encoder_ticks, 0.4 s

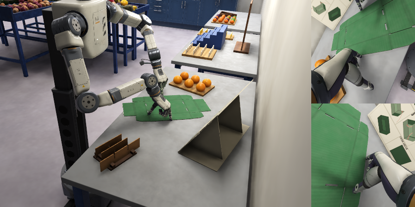R joints 21 23 -43 103 15 -82 40, 489 -110 871, -20 -2 -98, 98 8 -20, 74, tips 15 -12 123, 13 111 121, 6 43 75, -10 40 66, -21 39 60. L joints 52 59 -92 116 42 -46 30, 406 198 873, -14 14 -98, -74 65 20, 70, tips 15 12 123, 14 -103 124, 6 -44 74, -10 -40 66, -22 -39 60. Torso joints 828. Base. Camera 700 -1262 1624, -17 85 -50, 97 22 4
2287,2312,1557,3214,2217,1112,2506,74,15,-12,123,13,111,121,6,43,75,-10,40,66,-21,39,60,2638,2718,1007,3366,2523,1520,2387,70,15,12,123,14,-103,124,6,-44,74,-10,-40,66,-22,-39,60,828,0,0,2048

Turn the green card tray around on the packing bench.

2346,2286,1568,3114,2253,1145,2460,71,16,-12,123,19,105,125,6,43,75,-10,40,66,-21,39,60,2654,2665,967,3388,2531,1507,2330,74,15,12,123,20,-109,122,6,-44,74,-11,-39,67,-21,-38,60,829,0,0,2048
